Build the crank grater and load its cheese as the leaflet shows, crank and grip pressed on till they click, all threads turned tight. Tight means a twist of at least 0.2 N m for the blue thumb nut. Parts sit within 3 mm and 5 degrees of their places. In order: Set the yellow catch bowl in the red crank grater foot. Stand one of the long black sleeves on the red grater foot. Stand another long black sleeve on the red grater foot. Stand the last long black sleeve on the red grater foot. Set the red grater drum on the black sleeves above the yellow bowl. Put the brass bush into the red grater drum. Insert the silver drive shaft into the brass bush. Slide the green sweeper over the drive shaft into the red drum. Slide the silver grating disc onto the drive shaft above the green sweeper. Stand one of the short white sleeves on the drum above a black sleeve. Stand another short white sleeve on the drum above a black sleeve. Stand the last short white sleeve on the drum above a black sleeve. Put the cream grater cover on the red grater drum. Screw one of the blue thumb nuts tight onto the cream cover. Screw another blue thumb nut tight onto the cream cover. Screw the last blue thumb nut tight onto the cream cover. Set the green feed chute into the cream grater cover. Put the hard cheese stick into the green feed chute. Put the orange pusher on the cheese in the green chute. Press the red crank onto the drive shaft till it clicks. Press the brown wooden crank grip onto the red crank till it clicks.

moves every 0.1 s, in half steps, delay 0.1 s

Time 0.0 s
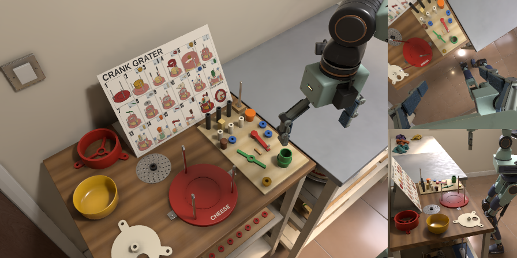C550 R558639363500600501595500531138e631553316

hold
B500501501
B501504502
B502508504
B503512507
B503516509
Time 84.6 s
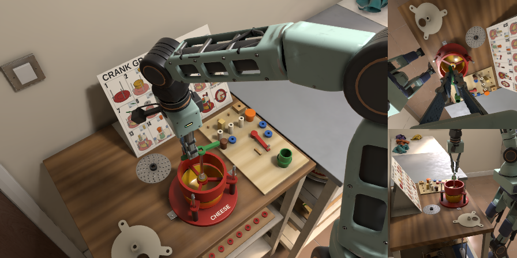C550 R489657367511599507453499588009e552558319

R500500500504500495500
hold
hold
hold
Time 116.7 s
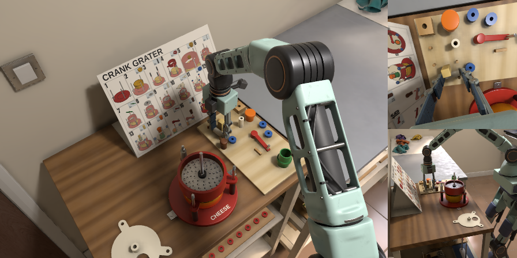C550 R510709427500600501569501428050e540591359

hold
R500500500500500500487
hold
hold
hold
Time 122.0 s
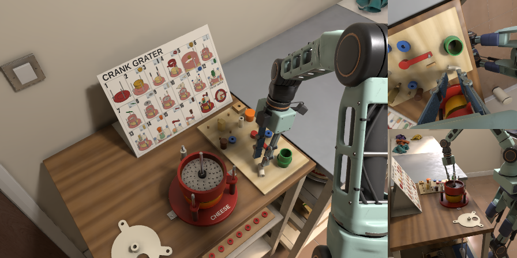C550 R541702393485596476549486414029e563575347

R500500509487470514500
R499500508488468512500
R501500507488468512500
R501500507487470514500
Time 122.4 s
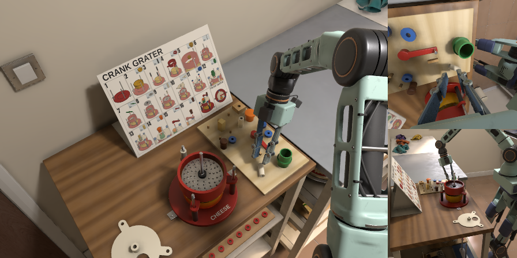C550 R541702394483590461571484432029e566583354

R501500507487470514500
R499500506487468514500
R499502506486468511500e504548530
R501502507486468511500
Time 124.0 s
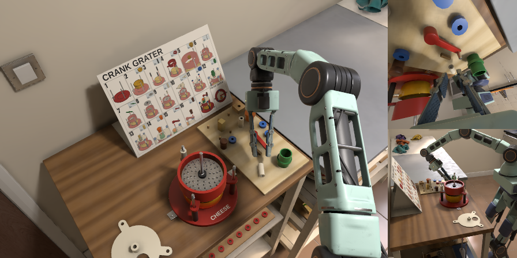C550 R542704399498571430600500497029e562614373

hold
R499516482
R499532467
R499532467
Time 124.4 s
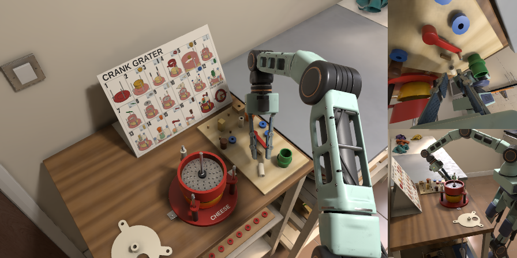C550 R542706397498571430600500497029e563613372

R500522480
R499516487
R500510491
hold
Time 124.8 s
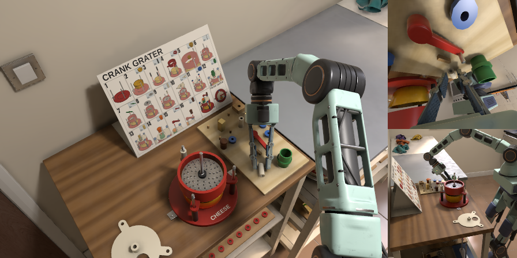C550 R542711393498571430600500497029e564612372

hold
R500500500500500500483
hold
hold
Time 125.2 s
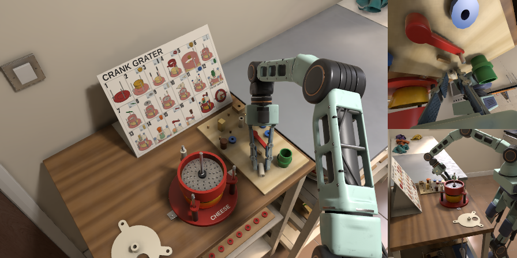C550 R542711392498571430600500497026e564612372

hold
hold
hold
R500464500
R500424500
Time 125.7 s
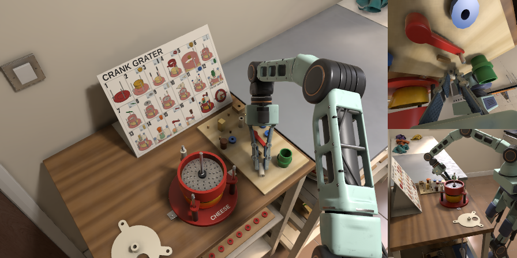C550 R542711392498571430600500497016e564612372

R500400500
R500394500e506450476
R499392502
R500394500
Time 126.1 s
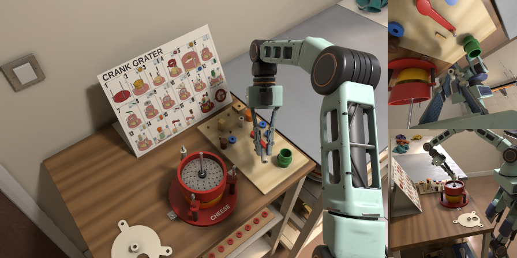C550 R542689392498572431600500497016e565600366

R490402489501500498500
R480420480507502499500
R472446475518504495500
R468474473529508493500
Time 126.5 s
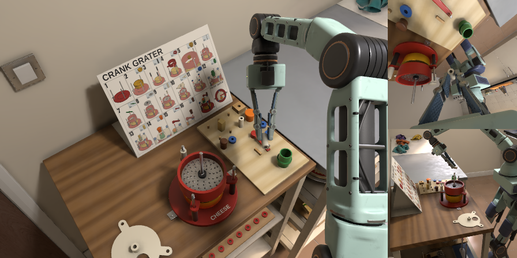C550 R540671390499574433600499497016e564588359

R463490469534508491500
R461496465536508492500
R457498464536508492500
R457500464534508491500
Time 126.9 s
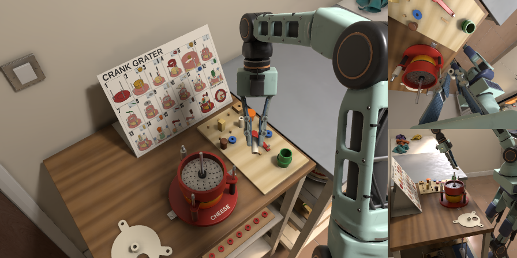C550 R531668383501590455599494490016e560571342

R457500464534508491500
R457500464536510492500
R458500462535510494500
R458500462535508494500
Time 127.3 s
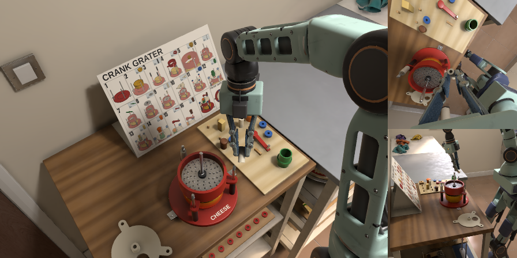C550 R521668375505598481598491481016e555559322

R457500464534508491500
R457498464534508491500
R457498464534508491500
R457498464534508491500
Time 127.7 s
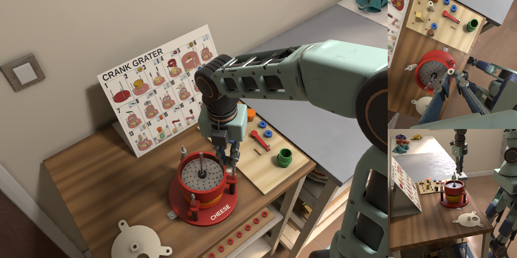C550 R511668366511599507596492473016e551554303

R459500465534508491500
R459500465534508491500
R459500465534510491500
R457500464536510492500
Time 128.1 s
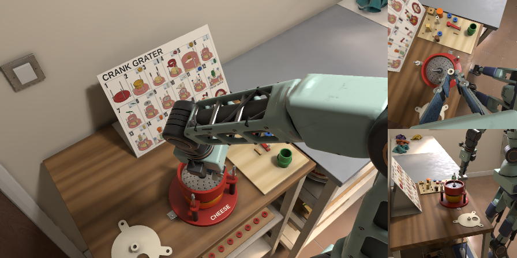C550 R502667358519593532593493465016e549553295

R459498465534508493500
R461498465534508491500
R464500471534510491500e443520560
R468502478534508493500e435524559
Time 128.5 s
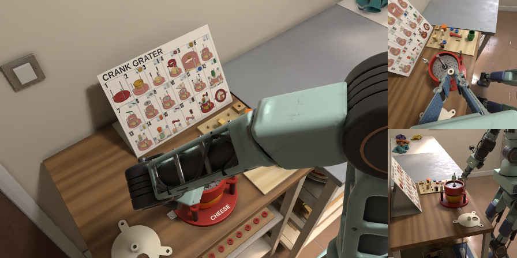C550 R493667350527580554591498458016e543554300

R475502483523506497500
R481504483512502498500
R490506489
R494508493
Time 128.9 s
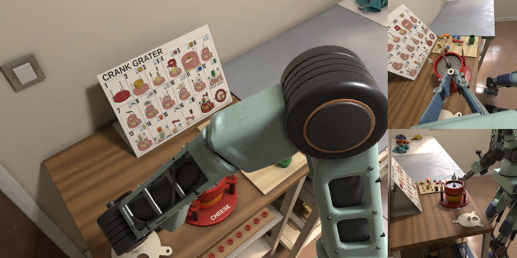C550 R488668346531571564589502455016e531559309

R497506497500502500500
hold
hold
hold
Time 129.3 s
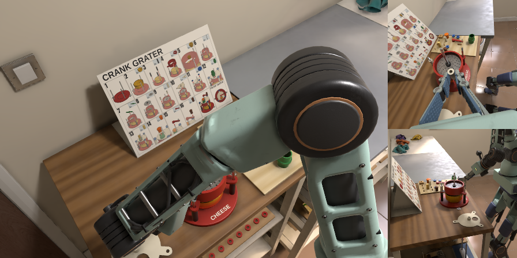C550 R487669346531571564589502454016e529560310

R499510502499500502500
R499520502
R500518500501500503500
R500510500
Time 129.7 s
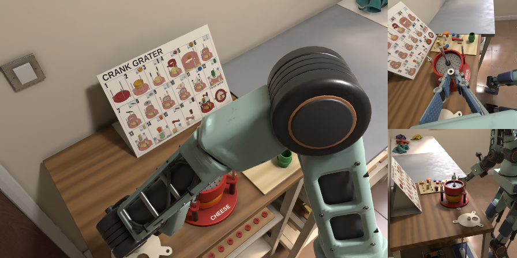C550 R487671346531571563589502454016e528560311

R502506501
R500508500
hold
hold
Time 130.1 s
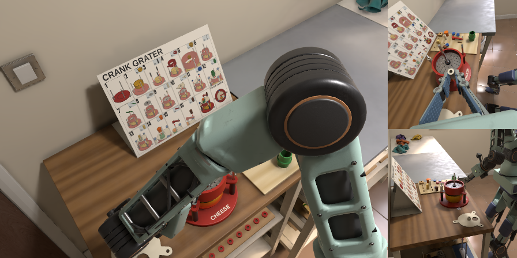C550 R487673346530571564589503454016e527561312

hold
R502522501
R502546501
R499558502
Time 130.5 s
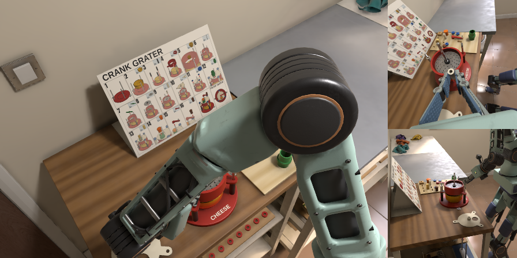C550 R487675346530571564589503454016e526562313

R500554500e464528532
R500542500
R500528500
R500516500
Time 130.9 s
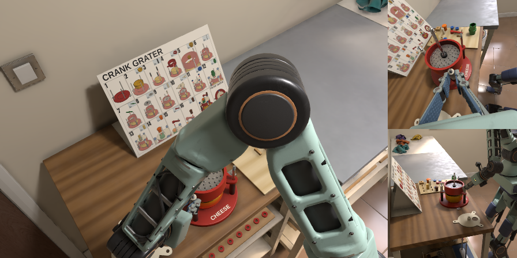C550 R487686346530571564589503454016e518568319

R499510502
hold
hold
hold
R500500500500498500511
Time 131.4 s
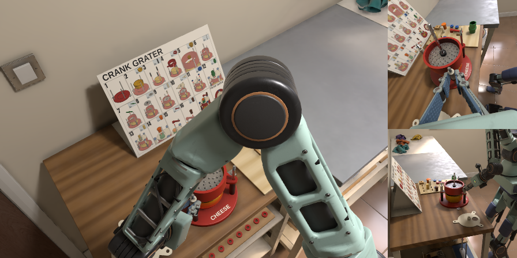C550 R487688346530571564589503454016e516569320

hold
R500500500500500500500
hold
hold
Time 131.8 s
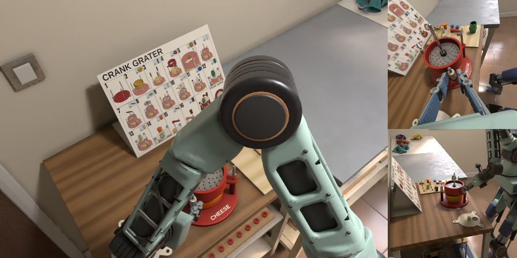C550 R487688346530571564589503455027e516569320

hold
R500464500
R500426500
R503404499
R500394500
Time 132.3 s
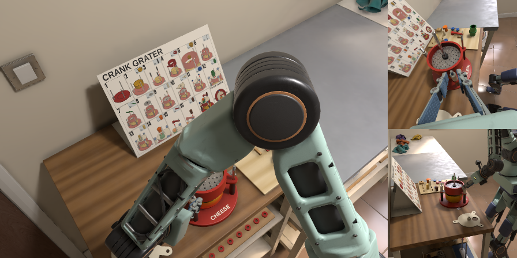C550 R487681346530571564589503455027e522565316

R500392500
R501392503498502499500
R506402516497502501500
R515420535494502504500
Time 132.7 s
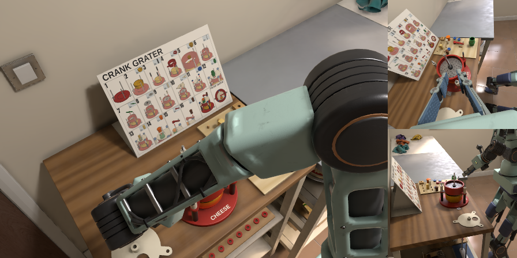C550 R488657346530572563589503455027e538556301

R529468558488506508500
R538516578484508511500
R540542589482508512500
R542548588482508512500
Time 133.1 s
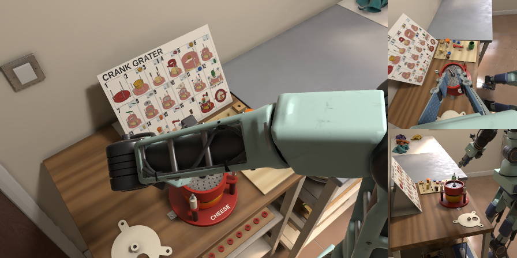C550 R493649358528578556587504451027e547553293

R541550586484506513500
R541550587484506513500
R541548586484506513500e505510563
R541548586484508513500e508516571
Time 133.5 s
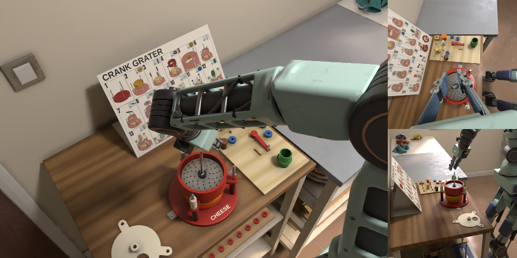C550 R502660377523587543584504446027e547554302

R541548587484508513500e510520576
R539548587484506513500
R539548585484506513500
R541548586484508513500
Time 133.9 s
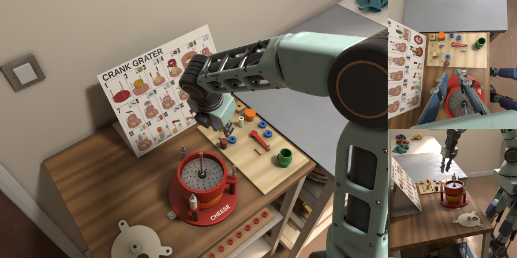C550 R511670396517594529580504441027e549559319

R539546585484508513500
R539546585484506513500
R541548586484506513500e537564590
R539548585484508513500e539572587
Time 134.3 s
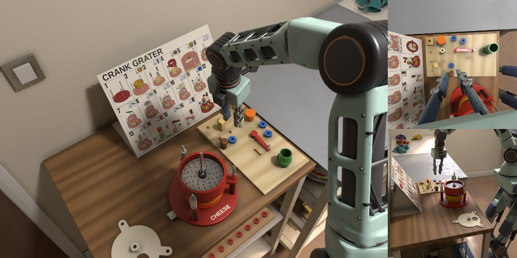C550 R520680415509598515577503436027e554569339

R538550582484508513500e534580582
R532552571486506511500
R522548549492504508500
R510538526
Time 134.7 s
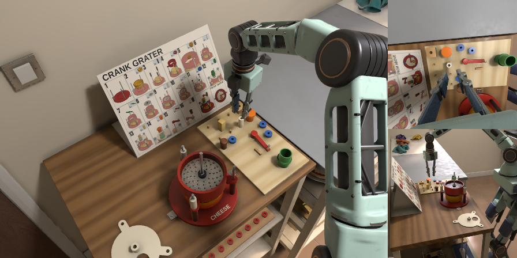C550 R529691432501600502573501431027e561586358

R500524509
R499514502
R500506500
hold
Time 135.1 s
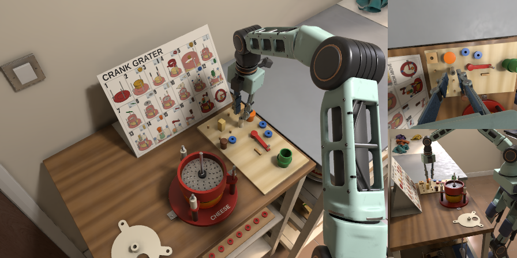C550 R530698436500600501572501431027e561592361

hold
R500520500
R500542500
R500544500
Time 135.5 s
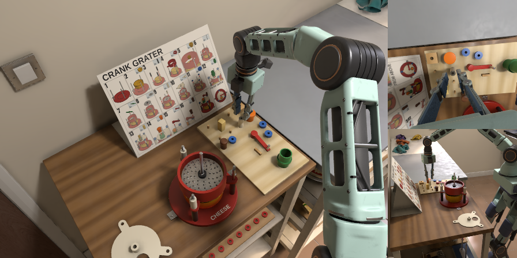C550 R530699436500600501572501431027e561592362

R500530500
R501516498
R500512500
hold
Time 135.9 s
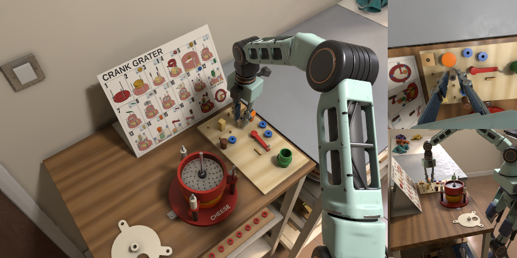C550 R530706436500600501572501431027e561595364

R500502500
R500498500500500500485
hold
R500500500
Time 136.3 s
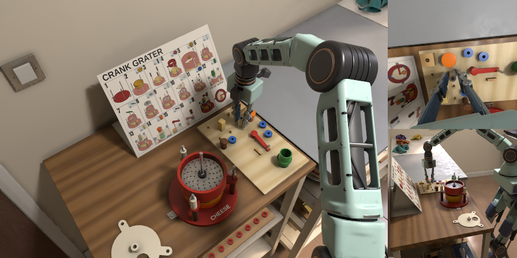C550 R530707436500600501572501431027e561595364

hold
hold
hold
R500468500500500500495
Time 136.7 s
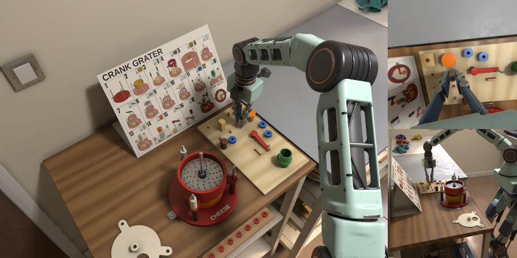C550 R530707436500600501572501431017e561595364

R499434497e509470480
R496412483500504500500
R494416465500508500500
R489430441500516500500
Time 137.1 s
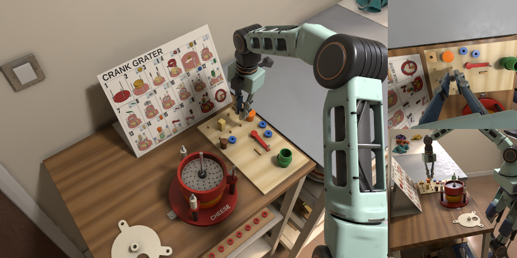C550 R530695434500600502571501430017e562589360

R484448421498526499500
R484460410497530501500
R483466410497530501500
R483468408498528499500
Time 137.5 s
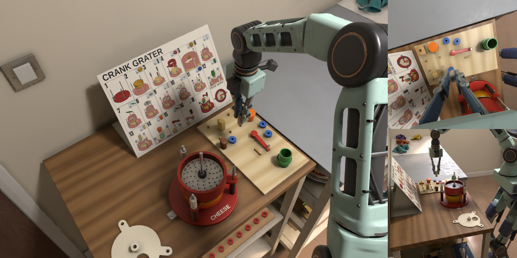C550 R526682416500600502557502418017e560574346

R483468410498528499500e494452430
R483466408497528501500
R483466408497528501500
R482468407497530501500
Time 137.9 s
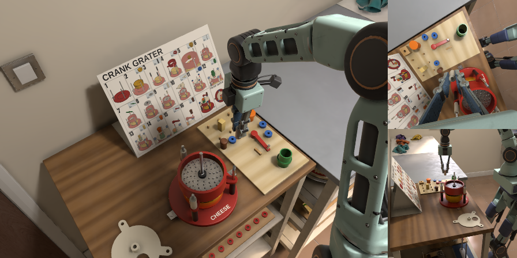C550 R523676399500600502541502409017e558563329

R481468409498528499500
R484472417498528499500
R485476428497526501500
R490486448497518501500
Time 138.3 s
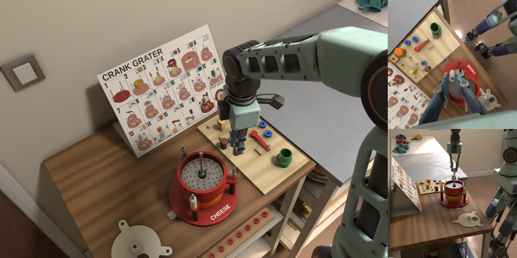C550 R519668377500600502517502402017e555555310

R495494467497508501500
R496502483
R497504492
hold
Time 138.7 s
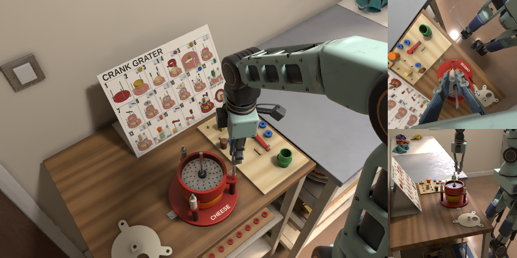C550 R518667371500600501511501401017e554554303

hold
R500500500
hold
R500502500
R500510500
R501518498
R500518500
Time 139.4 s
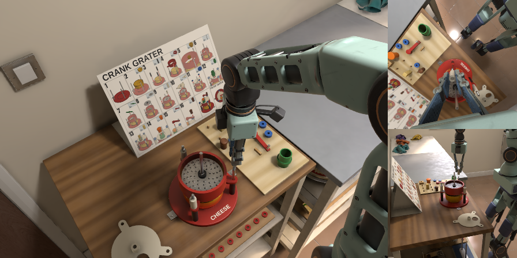C550 R518669371500600501511501401017e554554303

R500512500
R500508500
R500508500
hold
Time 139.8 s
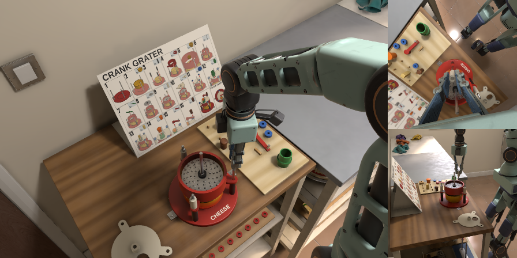C550 R518672371499600501511501401017e554554305

hold
hold
R500522500
R500546500501500498500
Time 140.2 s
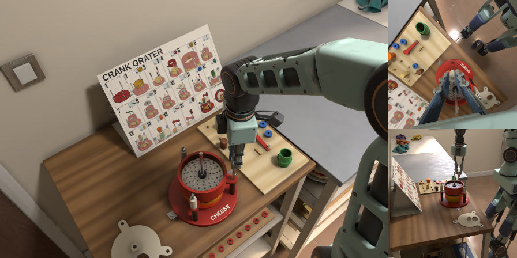C550 R518672371499600501512501401017e554554305

R500556500
R500552500
R500540500
R500528500
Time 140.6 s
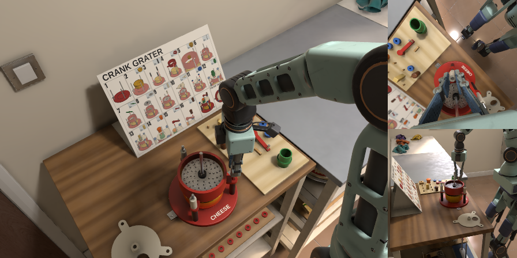C550 R518683371500600501512501401017e553556313

R501518498
R500510500
R500504500
hold
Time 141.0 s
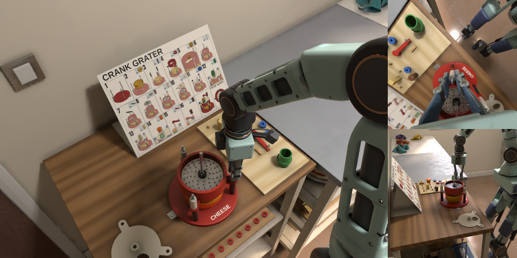C550 R518687371500600501512501401017e553557316

hold
R500500500500500500510
hold
hold
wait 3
